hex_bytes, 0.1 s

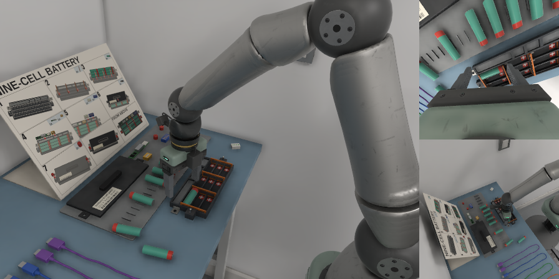R -28 531 612, 0 100 0, 67 0 74, 81. Camera 1379, 4 54 84, 100 -8 0

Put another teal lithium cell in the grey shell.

8827C97F37E880CA1043E
